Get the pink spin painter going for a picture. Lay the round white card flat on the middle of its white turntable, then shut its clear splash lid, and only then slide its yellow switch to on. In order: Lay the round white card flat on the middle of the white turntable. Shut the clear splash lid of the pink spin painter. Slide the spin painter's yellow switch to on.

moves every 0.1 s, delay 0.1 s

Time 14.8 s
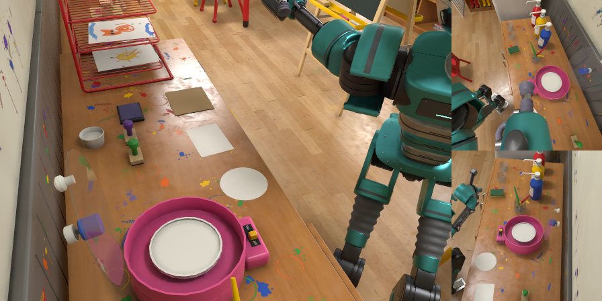C538 R520556415508562422406478473040e530576501

hold
R498504501502500501500
R496511502505501502500
R493519503509502504500
R490525505513502506500
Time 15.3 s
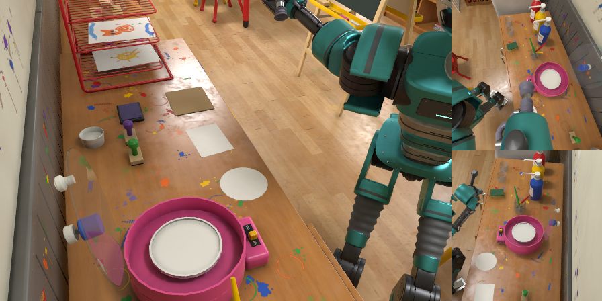C538 R518559416505567426406477473040e530576501

R487530506515503507500
R487533506515503507500
R487536507516503507500
R487537508516503508500
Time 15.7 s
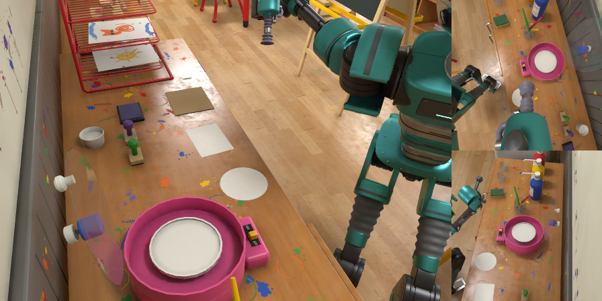C538 R512575419494583445408474471040e533573502

R488540508516503508500
R489543509516502507500
R490546510516502507500
R491549511515503506500
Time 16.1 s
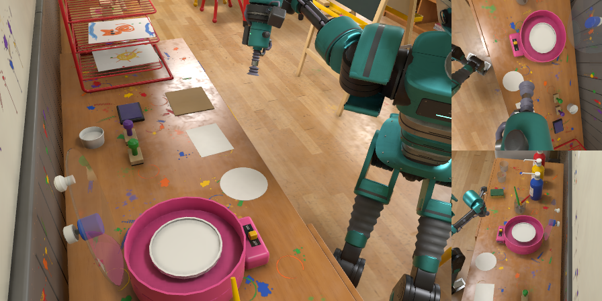C538 R508591422484592463410471468040e535572502

R493550512514503506500
R494550513513502505500
R496551513511502504500
R498551513510502504500
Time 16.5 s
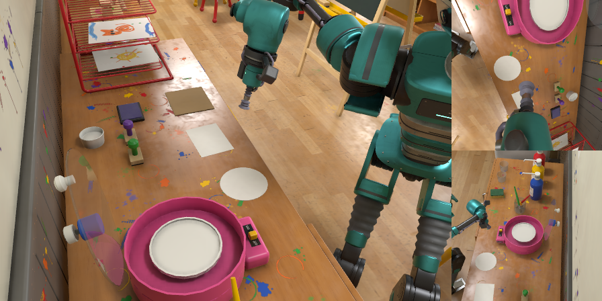C538 R505614428475595484411471465040e536570502

R500550513509501503500
R501550513507501502500
R502550514505501501500
R504550514505501501500e483507492
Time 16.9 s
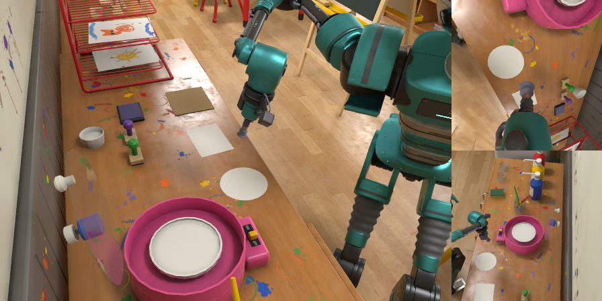C538 R505639434471596496411472463040e531569499

R505549514e483511492
R505547514503500500500e482512491
R505540512e483512492
R505531509e488512494
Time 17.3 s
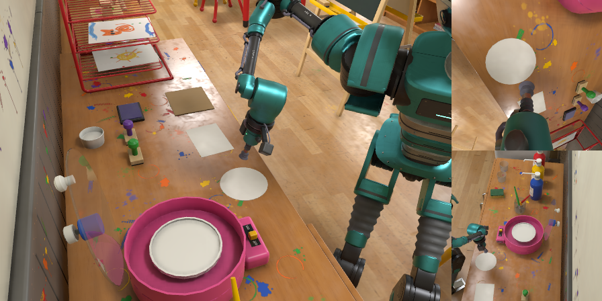C538 R507658440471596501411473462040e525573497

R503518506501500500500
R501507502
hold
hold
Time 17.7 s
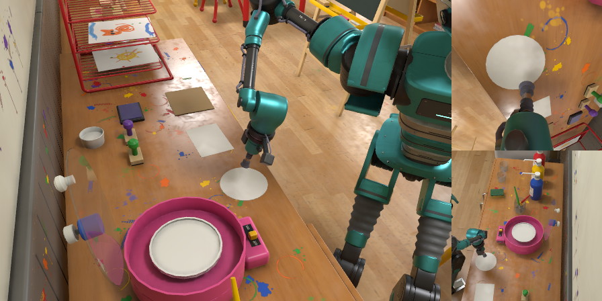C538 R508665441470596501411473462040e522576495

R500500500500500499500
R500504500500500497500
R500509500499501494500
R500515500499500490500
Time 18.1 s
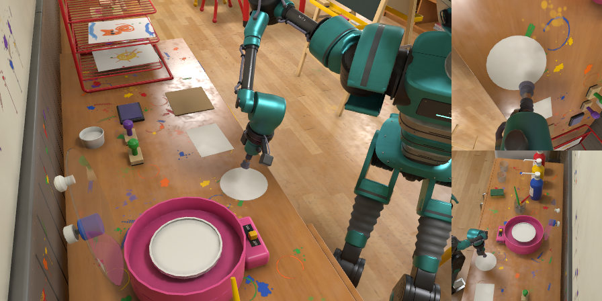C538 R508666441474596502411476462040e521576494

R500519500500500487500
R500520500500500487500
R500519499499500488500
R500518500499500490500
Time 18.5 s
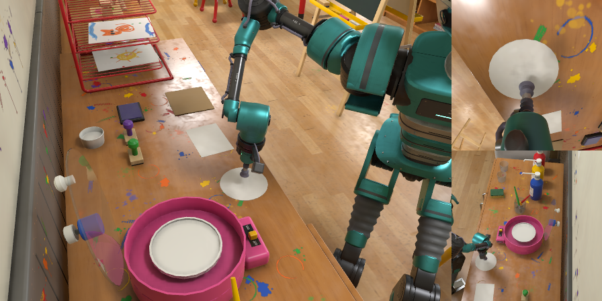C538 R508675441494600501407495463040e515579489

R499516500499500493500
R500513500
R500510500
hold
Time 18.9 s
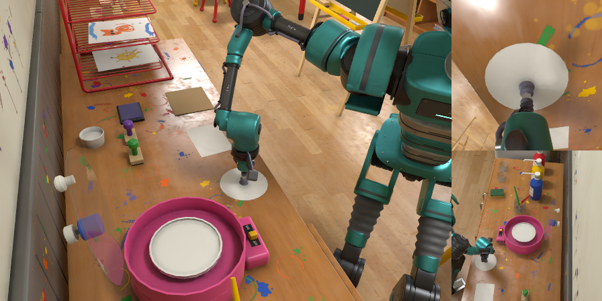C538 R508681441500600500407500463040e511582486

R500501500
R500500500500500500460
hold
hold
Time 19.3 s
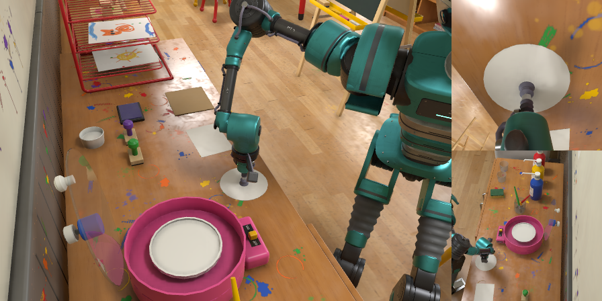C538 R508681441500600500407500463040e511582486

R500501500
hold
hold
hold
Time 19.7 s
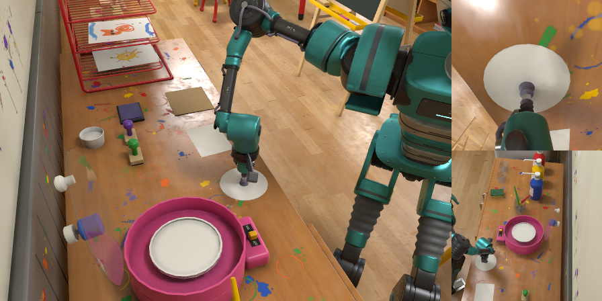C538 R508681441500600500407500463000e511582486

hold
hold
hold
R500489500500500502500
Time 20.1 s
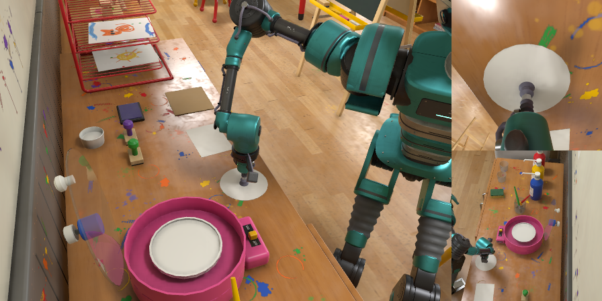C538 R508681441500600500407500463000e511582486

R500477500500500505500e514489513
R500464500501500507500e522485519
R499455498501500508500
R497450493500500509500
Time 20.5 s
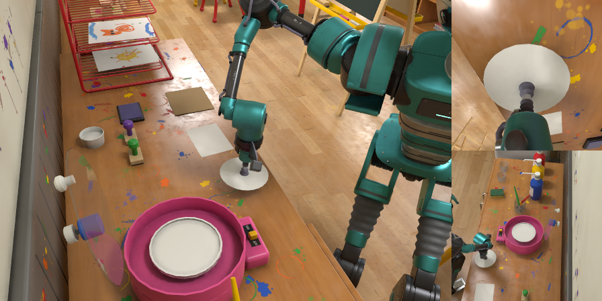C538 R507667441490600501408491463000e520575493

R493451487499500510500
R488458476498500510500
R483467466496500508500e490508494
R478479458495499506500e476517485
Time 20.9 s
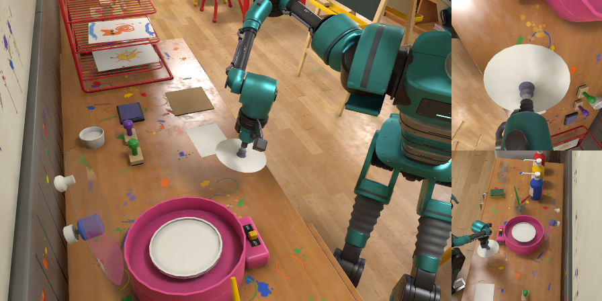C538 R503648431477597497410477463000e522572494

R476490454495499504500e467522476
R475497453496500501500e465524471
R476500453497500499500
R477503455499500497500
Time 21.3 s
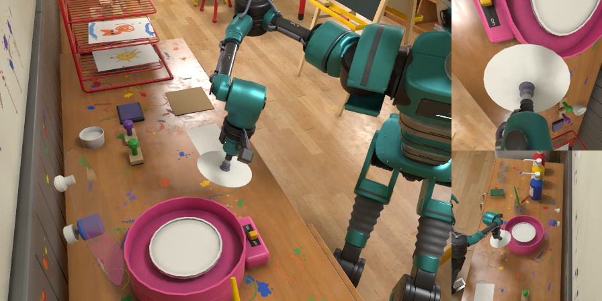C538 R492646411475596492410474464000e508583482

R477506456501500495500
R478508457502499492500
R479509458503499490500
R479509459504500490500
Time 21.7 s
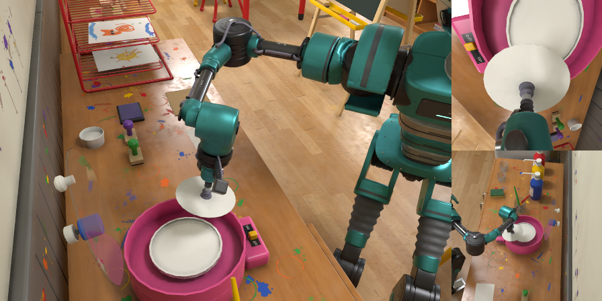C538 R482649392487599495408486463000e497595463

R480509461504500490500
R484508468503500492500
R488505478502500495500e497509471
R493502489
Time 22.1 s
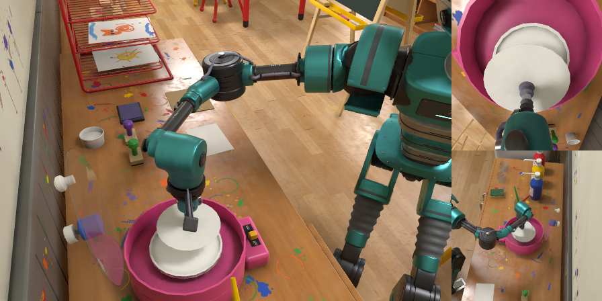C538 R476652379499600500407499463000e494603448

R497501496500500500500
hold
hold
R500510500
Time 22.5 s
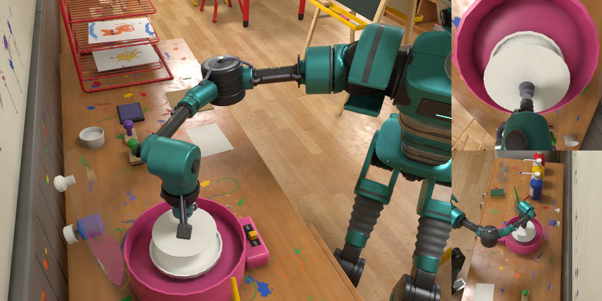C538 R474652377500600500407500463000e494604444

R500521500
R500525500
R500523500
R500518500
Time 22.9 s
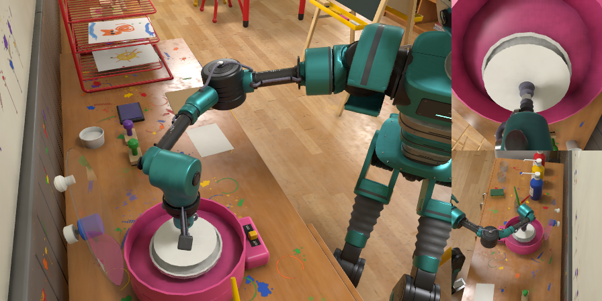C538 R474661377500600500407500463000e494606443

R500512500500500500530
R500506500
R500502500
hold
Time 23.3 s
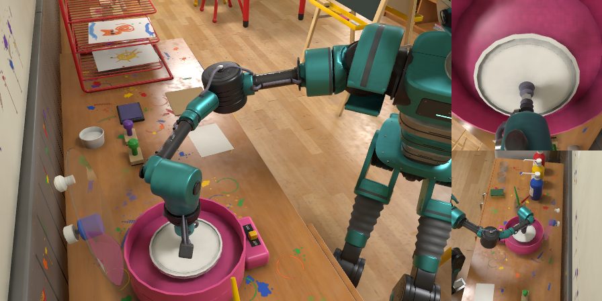C538 R474665377500600500407500463040e494608443

hold
hold
hold
hold
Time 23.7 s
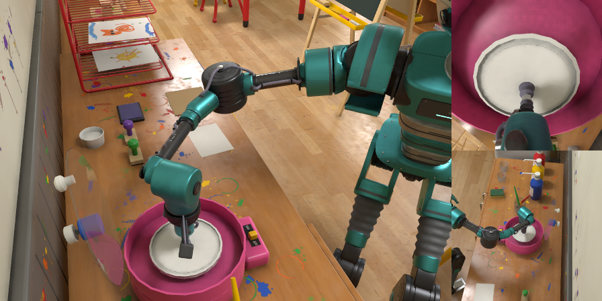C538 R474665377500600500407500463040e494608443

hold
hold
R500498499
R500490499499500500500e501495501
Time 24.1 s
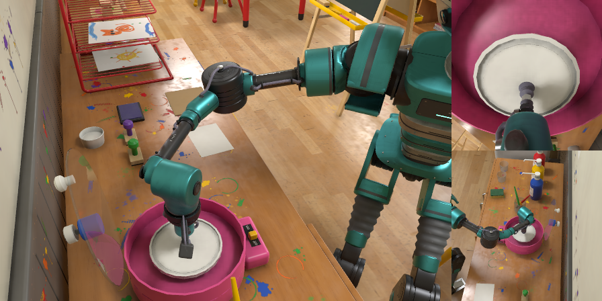C538 R474665377500600500407500463040e494608443

R500480499e502489501
R500474499e503485501
R500475499e503484500
R500479500500500500500e503484500
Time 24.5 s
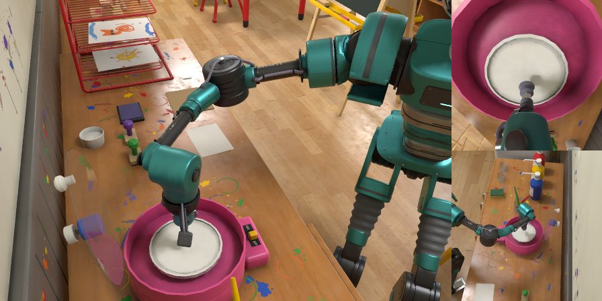C538 R474656376500600499407500463040e495604443

R500481501e503484500
R500486501e504485499
R500495501501500500500e504490498
R500502501e502498498
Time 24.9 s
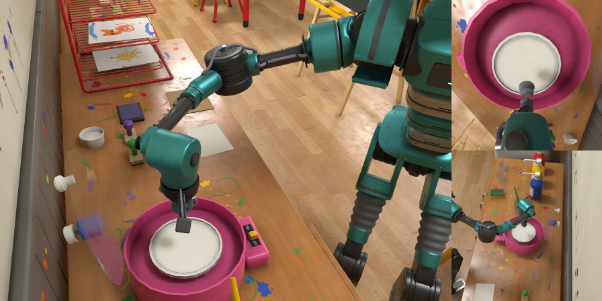C538 R474648376500600499407499463040e496597443

hold
R500499501500500500500
R500498500
hold
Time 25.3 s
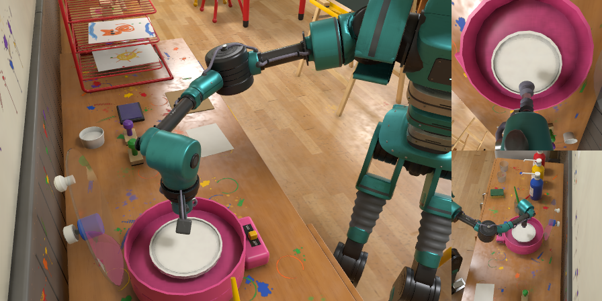C538 R474649377500600500407500463040e497596443

R499498499497501500500
R498497498494501500500
R497495496490502501500
R497493495486502502500
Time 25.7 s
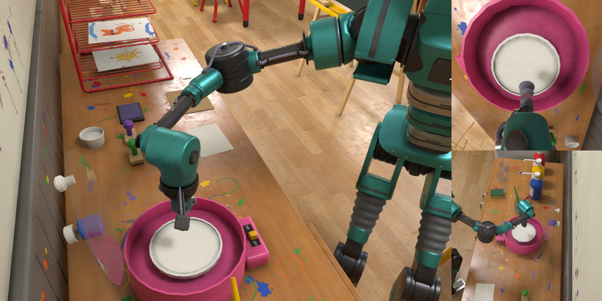C538 R474648376500600494407498464040e497596444

R496492495484503502500
R495492494483503501500
R495492494483503501500
R496491494482503502500
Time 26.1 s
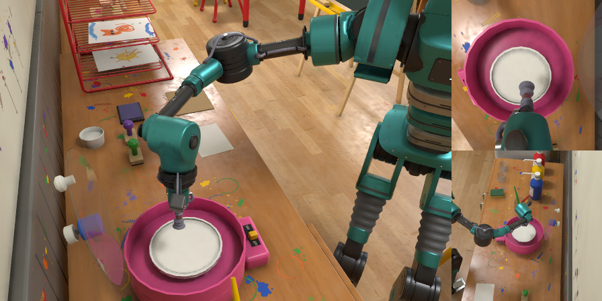C538 R472645373496594467405486471040e497593454

R496492495482503502500
R495492495483503501500
R495492494483503501500
R495492494482503502500
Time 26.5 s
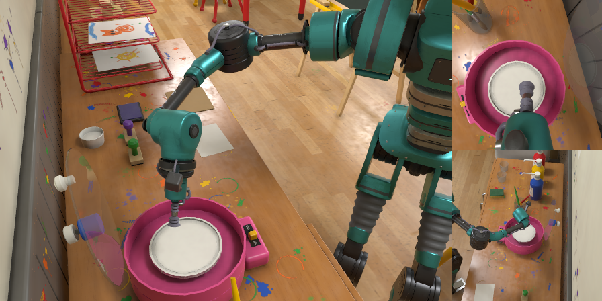C538 R470641371492583444405477480040e498590461

R496492494482503502500
R495491494483503502500
R496492494483503501500
R496492494482503501500
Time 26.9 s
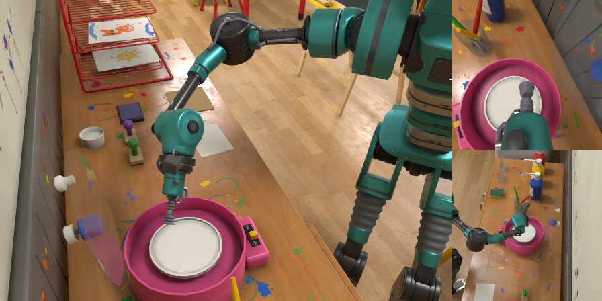C538 R468637368487565425405472491040e499588465

R495492493482503502500
R495493493483504502500
R495494495485504502500
R496494497488503502500
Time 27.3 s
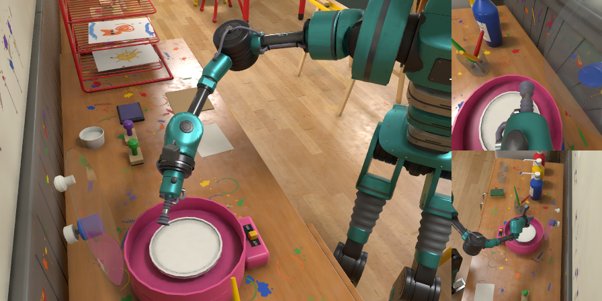C538 R466634366483547413405469502040e501594468

R498496498492501501500
R499499499
hold
hold
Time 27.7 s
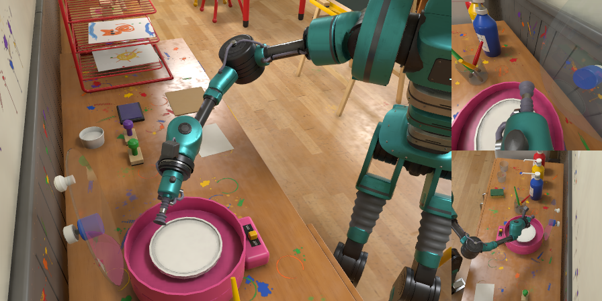C538 R465633365481538410405468507040e505604469

hold
R500499499500501500500
R499498497499502501500
R498496494498502502500
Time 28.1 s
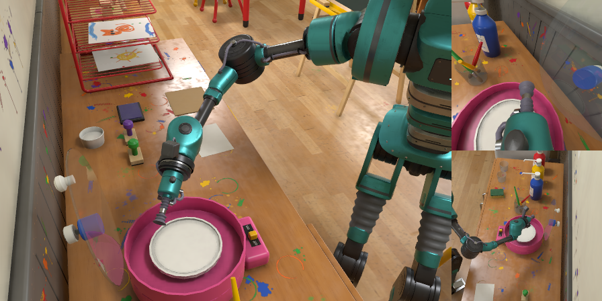C538 R465633365480538410406468508040e505603469

R497494490498504503500
R495491487497506504500
R493488485497508505500
R492486483497509506500e494495487
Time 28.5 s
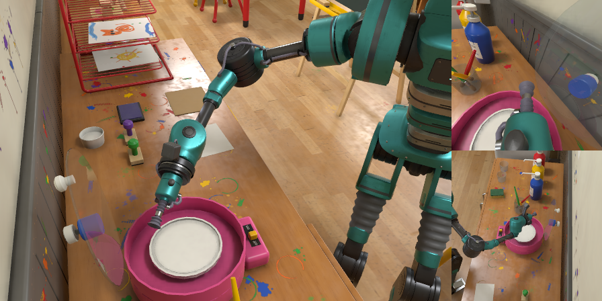C538 R463630360471533410408463516040e504604466

R491484483498510507500e494496486
R491484484499512507500e494496485
R491483487499514508500e494495484
R490481489500515509500e494493483
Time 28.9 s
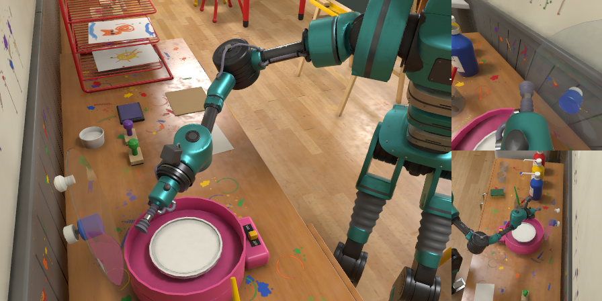C538 R459623353454527416417455532040e501602460

R490481492502515509500e493491483
R489481496504515508500e493489484
R489482501505516508500e494487485
R490482504506516508500e494485486
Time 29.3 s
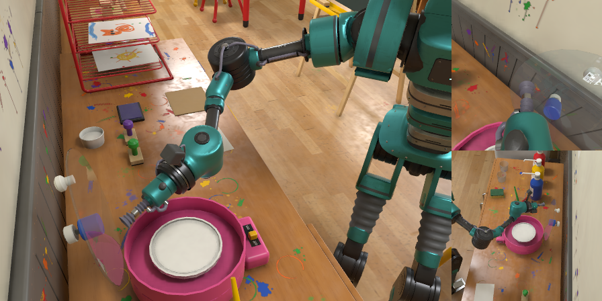C538 R454614351430522432435442548040e498597451

R491483507507516508500e495486488
R492484510507516507500e496487490
R493484511507514506500e497488491
R494486512507513505500e497488493
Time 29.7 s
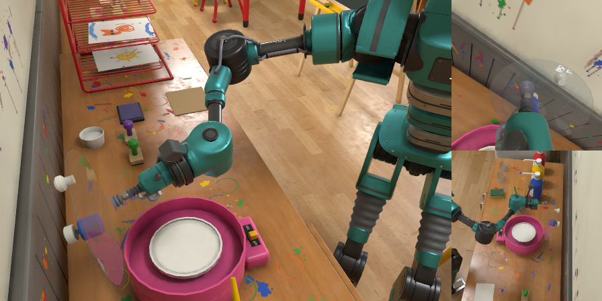C538 R451606354414519452454430554040e496591447

R495489512506511504500e498491496
R496491510505509504500e499494497
R497493507504506503500e499493497
R499496504502504501500
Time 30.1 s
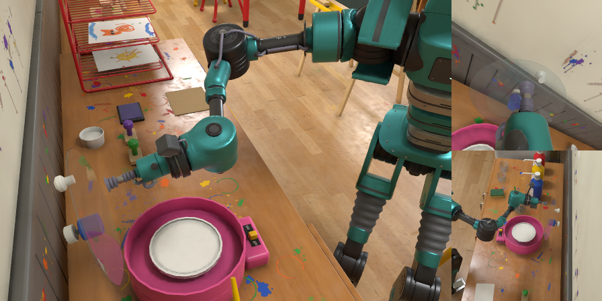C538 R449603358408518465464424554040e495588446

hold
hold
R500500500
hold
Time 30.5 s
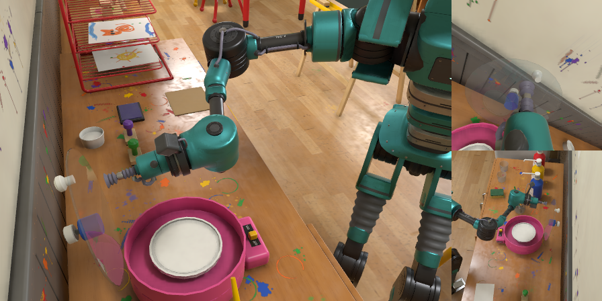C538 R449602359407518467466423554040e495587445

R499500500
R492502498
R484503495
R480504493501500500500
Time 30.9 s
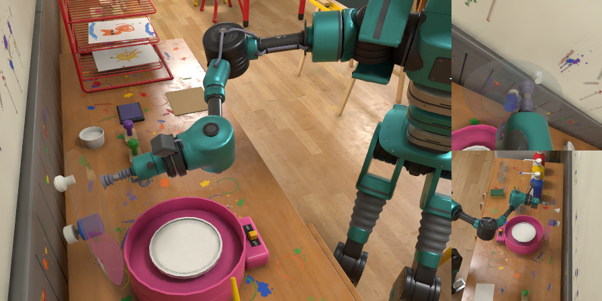C538 R445603358407518467466423554040e495587444

R479504492
R483503494
R488502496
hold
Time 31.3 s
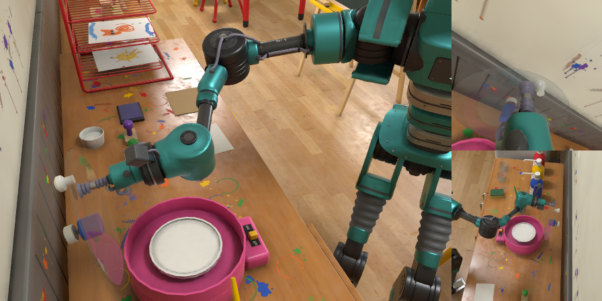C538 R438604356407518467466423554040e495588440

R498500500
R499500500500500500460
hold
hold
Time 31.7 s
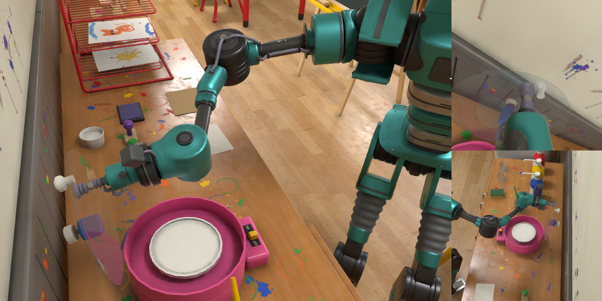C538 R437604355407518467466423554040e495588440

hold
hold
hold
hold
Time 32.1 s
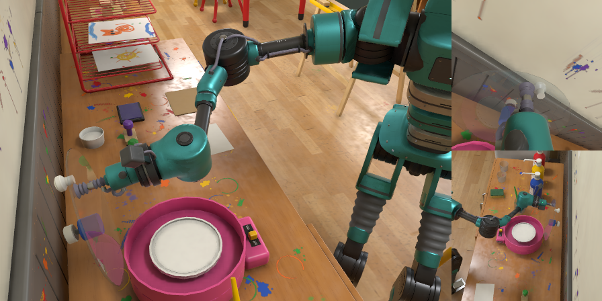C538 R437604355407518467466423554000e495588440

hold
hold
hold
R503500501499500502500
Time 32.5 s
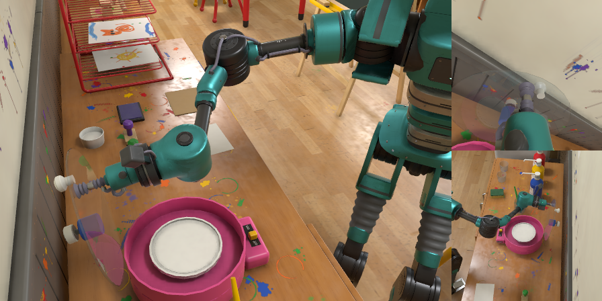C538 R437604355407518467466423554000e495588440

R507499502498500504500
R512499504498500506500
R516499506497500508500
R521499507497500510500
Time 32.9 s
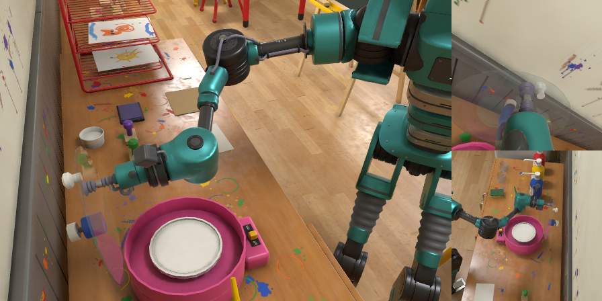C538 R442603357406508467473422557000e496589442

R524500508496500512500
R528502509495500514500
R530503510495500515500
R530506510495500516500
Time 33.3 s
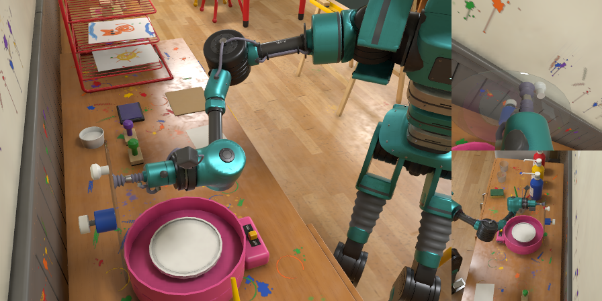C538 R454604361407486467489423562000e496592445

R530507510495500516500
R529510510495500515500
R528511509495500515500e502509493
R526512508495500514500
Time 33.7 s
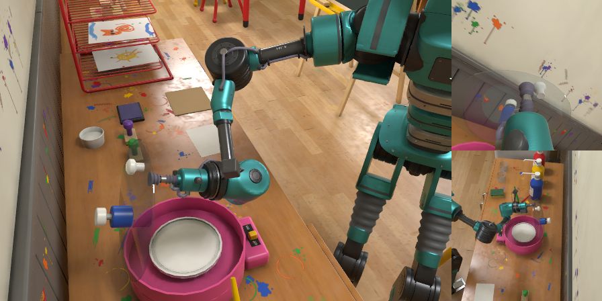C538 R465607365412465469505427568000e497595445

R523512507496500513500
R519511506497500511500
R514510504497500509500
R510507503498500506500
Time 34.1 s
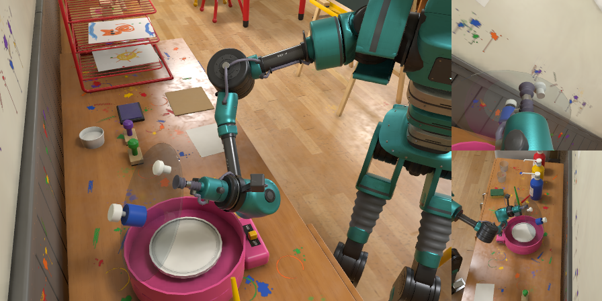C538 R474611369420447472518433572000e498599441

R507505502499500504530
R504503501
R502501500500500501500
hold
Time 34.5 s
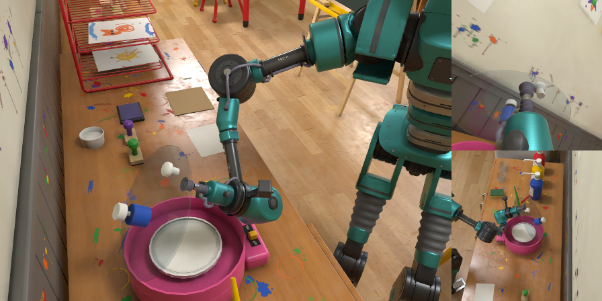C538 R477613369423443473522436574040e499602440

hold
R499500500
hold
hold
